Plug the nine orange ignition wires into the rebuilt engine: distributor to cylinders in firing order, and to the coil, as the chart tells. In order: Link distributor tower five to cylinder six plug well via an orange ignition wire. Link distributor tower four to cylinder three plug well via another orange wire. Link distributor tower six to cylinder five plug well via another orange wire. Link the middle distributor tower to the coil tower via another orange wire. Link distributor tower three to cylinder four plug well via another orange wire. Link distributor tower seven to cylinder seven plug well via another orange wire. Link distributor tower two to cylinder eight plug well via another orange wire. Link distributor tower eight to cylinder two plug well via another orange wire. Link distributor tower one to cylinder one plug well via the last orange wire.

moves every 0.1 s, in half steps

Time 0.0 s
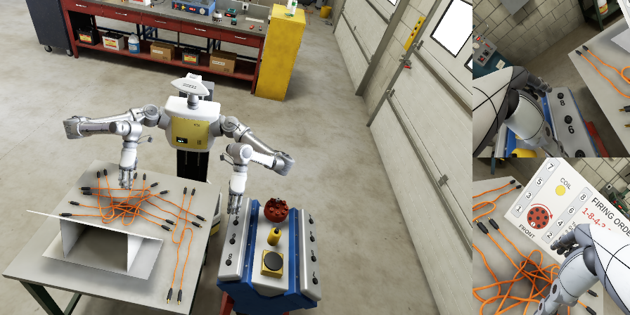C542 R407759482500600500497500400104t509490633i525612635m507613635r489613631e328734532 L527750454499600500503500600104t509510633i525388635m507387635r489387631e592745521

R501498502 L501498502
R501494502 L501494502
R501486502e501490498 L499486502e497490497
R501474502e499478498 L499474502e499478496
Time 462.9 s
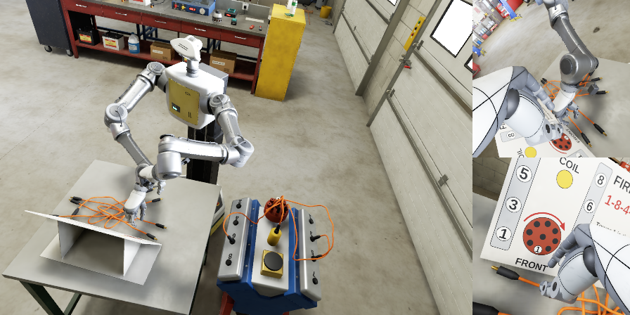C542 R423786439510598481456488411015t515529634i516573636m507547580r489544571e376715540 L447719434504600501585497447016t515472634i516427635m507453580r489456572e526691473

R506502500498498501500
R515508496
R530516490500496500500
R542520485500496500500
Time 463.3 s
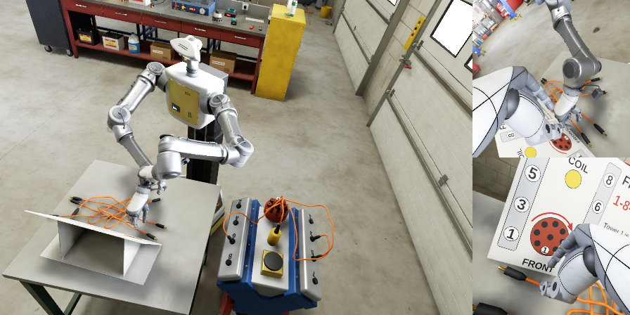C542 R428789437511598482458488410015t515529634i516573636m507547580r489544571e380717540 L447719434504600501585497447016t515472634i516427635m507453580r489456572e526691473

R549526483498494501500
R547528484e568528493
R536530487498496501500e563526496
R522530490
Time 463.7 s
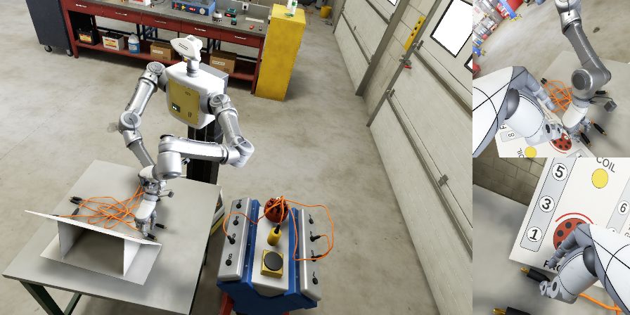C542 R436795433511598481461487409015t515529634i516573636m507547580r489544571e392722538 L447719434504600501585497447016t515472634i516427635m507453580r489456572e526691473

R511528495
R504522499
R501514502
R499508502
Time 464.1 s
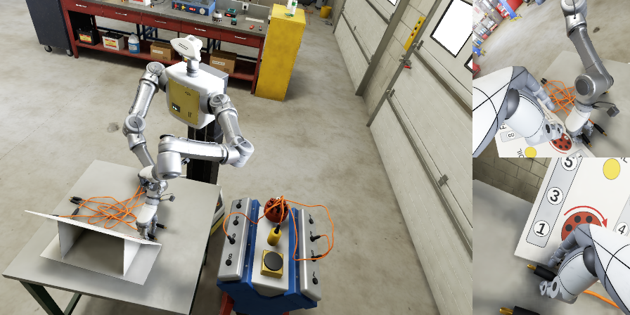C542 R437800432511598481461487409015t515529634i516572636m507547580r489544571e397726539 L447719434504600501585497447016t515472634i516427635m507453580r489456572e526691473

hold
Ri500501500
Rt500500501
hold
hold
Ri500501500
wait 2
R499498504t501504500i500496500
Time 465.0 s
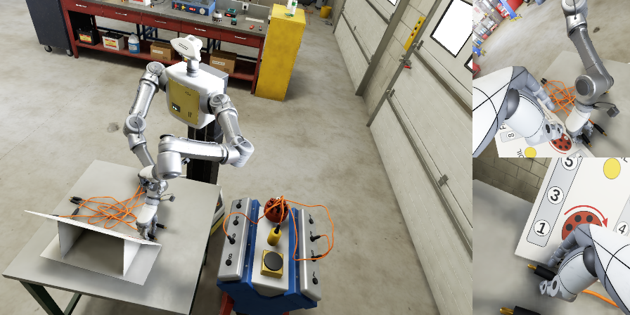C542 R437800432511598481461487409015t515529635i516572635m507547580r489544571e398727539 L447719434504600501585497447016t515472634i516427635m507453580r489456572e526691473

Rt501506500i500495500
Ri500495500
Rt501505500i500495500
Rt501505500i501495500
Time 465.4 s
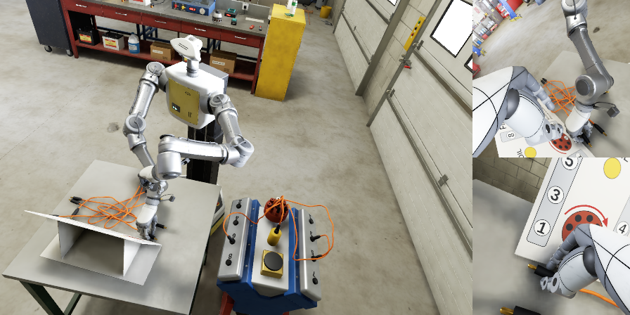C542 R437800432511598481461487409005t516536635i517566636m507547580r489544571e398727539 L447719434504600501585497447016t515472634i516427635m507453580r489456572e526691473

Rt501505500i501495500
Rt500501500i500499500
Rt501513495i502486495m500500499r500500499
Rt503526489i505474488m500500496r500500497
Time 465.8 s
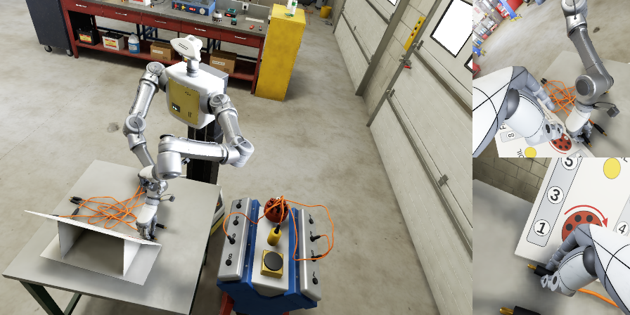C542 R437800432511598481461487409001t517538634i517564635m507547580r489544571e398727539 L447719434504600501585497447016t515472634i516427635m507453580r489456572e526691473

Rt504535483i507466482
Rt504533484m500500497r500500497
R499498504t504533484m500500497r500500497
Rt503532485m500500497r500500497
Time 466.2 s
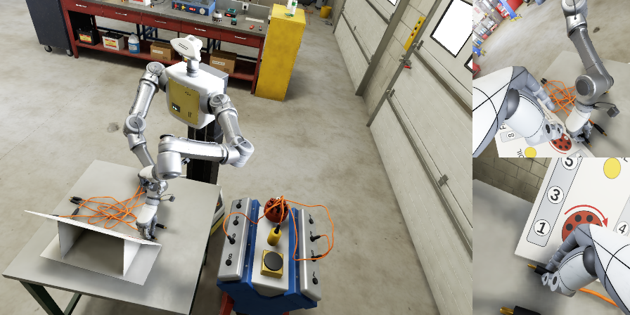C542 R437800432511598481461487409000t517541633i517561634m507548575r489544566e398727539 L447719434504600501585497447016t515472634i516427635m507453580r489456572e526691473

R499498502t503531485m500500497r500500497
R499498502t503531485m500500497r500501497
R499498502t503531485m500500497r500501497
Rt503531485m500500497r500501497
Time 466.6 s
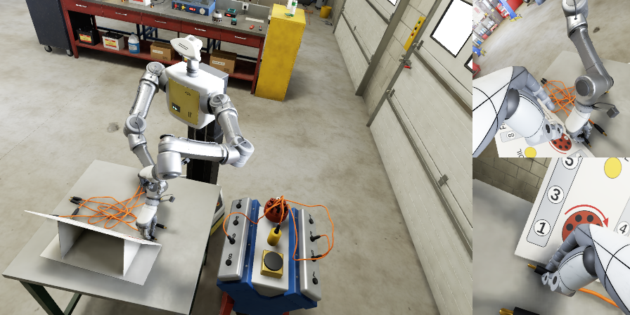C542 R437800432511598481461487409000t517541633i517561634m507548571r489545563e398727539 L447719434504600501585497447016t515472634i516427635m507453580r489456572e526691473

Rt503531485m500500497r500501498
R499494504t503531485m500500497r500501498
R499486502t503531485m500501498r500502499
R499474502t503531485
